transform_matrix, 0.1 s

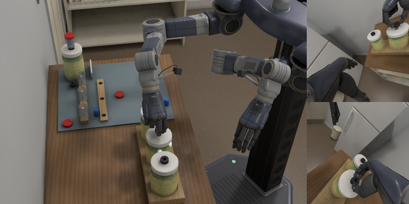R 566 36 1061, 0 0 -100, 31 95 0, 19, tips 15 27 124, 24 61 125, 6 61 125, -10 43 56, -22 42 51. L 355 238 1083, 0 0 -100, -94 -34 0, 96, tips 15 12 123, 21 -106 124, 4 -106 125, -13 -107 122, -28 -104 102. Base. Camera 1152 930 2158, -39 -63 -67, -84 54 0
right matrix: -0.949 0.314 0.002 0.566 0.314 0.949 -0.003 0.036 -0.003 -0.002 -1.000 1.061; gripper: 0.019; thumb: 0.015 0.027 0.124; index: 0.024 0.061 0.125; middle: 0.006 0.061 0.125; ring: -0.010 0.043 0.056; little: -0.022 0.042 0.051
left matrix: 0.340 -0.941 -0.005 0.355 -0.941 -0.340 0.000 0.238 -0.002 0.004 -1.000 1.083; gripper: 0.096; thumb: 0.015 0.012 0.123; index: 0.021 -0.106 0.124; middle: 0.004 -0.106 0.125; ring: -0.013 -0.107 0.122; little: -0.028 -0.104 0.102
base: 0.000 0.000 0.000

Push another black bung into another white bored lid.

right matrix: -0.951 0.306 -0.037 0.567 0.305 0.952 0.027 0.037 0.044 0.014 -0.999 1.058; gripper: 0.004; thumb: 0.018 0.047 0.118; index: 0.022 0.048 0.121; middle: 0.006 0.055 0.123; ring: -0.011 0.042 0.056; little: -0.021 0.042 0.051
left matrix: 0.340 -0.941 -0.004 0.355 -0.941 -0.340 0.001 0.238 -0.002 0.004 -1.000 1.083
